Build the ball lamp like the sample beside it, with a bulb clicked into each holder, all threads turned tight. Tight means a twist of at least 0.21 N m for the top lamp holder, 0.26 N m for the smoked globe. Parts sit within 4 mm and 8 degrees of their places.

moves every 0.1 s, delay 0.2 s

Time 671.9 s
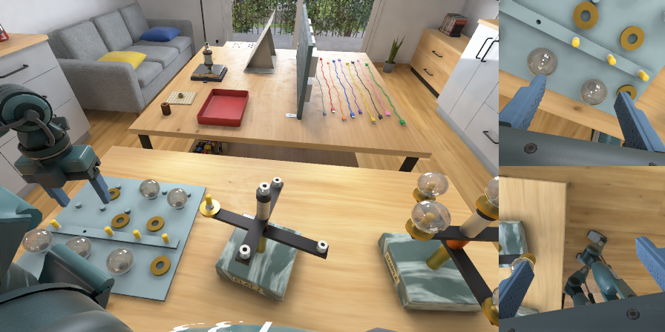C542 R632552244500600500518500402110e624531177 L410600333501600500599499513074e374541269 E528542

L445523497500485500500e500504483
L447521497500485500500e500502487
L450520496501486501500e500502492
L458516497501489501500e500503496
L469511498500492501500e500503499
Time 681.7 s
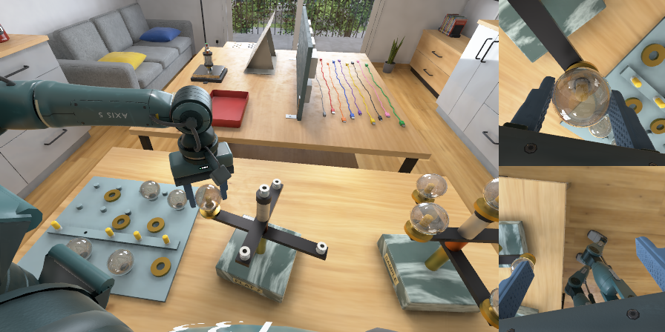C542 R632553244500600500517500402110e623531177 L478601337500600500403500476057e404538322 E528542

L500498500500554500500
L500498500500551500500
L500498500500532500500
L500498500500512500500
hold
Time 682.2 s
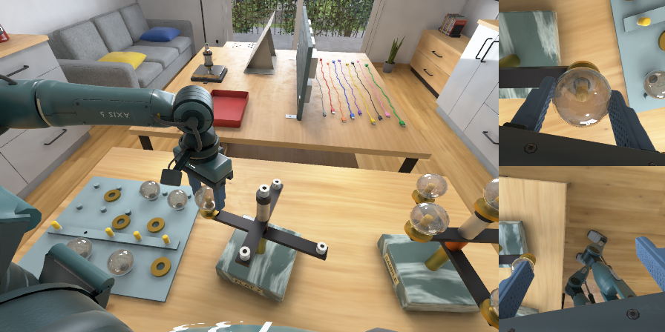C542 R632553244500600500517500402110e623531177 L478601337499600500424500565057e404538322 E528542

hold
L500499500500493500510
L500500500500484500509e499496499
L499501500500468500500
L500501500500454500500
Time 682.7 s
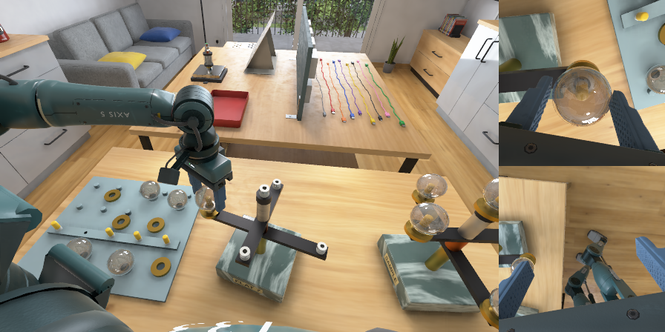C542 R632553244500600500517500402110e624531177 L478601337500600500422500563066e404538322 E528542

L499501499500448500500
L499500499500447501500
L500500500500447501500
L500500500500446500500e499498499
L500500500500446500500
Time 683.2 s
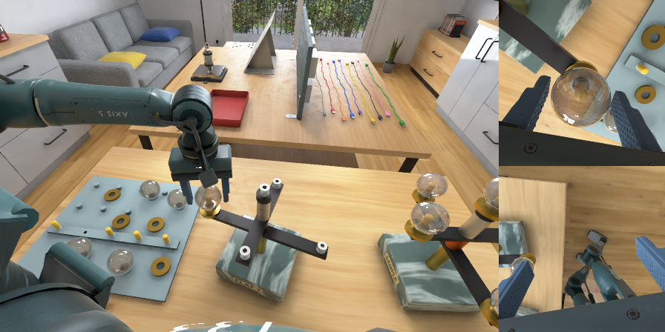C542 R632553244500600500517500402110e624531177 L477601337500600500402500481066e404537322 E528542

L500500500500447500500
L500500500500447501500
L500500500500446501500
L500500500500446500500e500497499
L500500500500447500500
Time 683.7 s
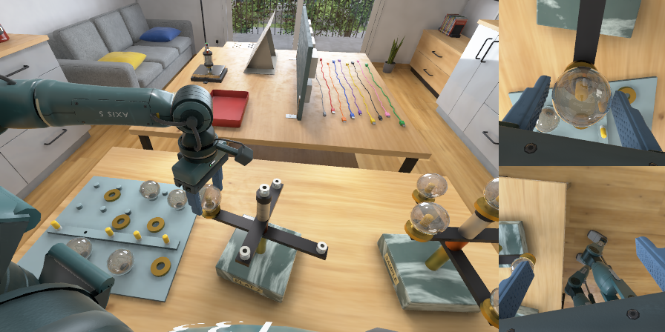C542 R632553244500600500517500402110e624531177 L477601337499600500463500407066e404538322 E528542

L500500500500447500500
L500500500500447501500
L500500500500447501500
L500500500500446500500
L500500500500446500500e501498499
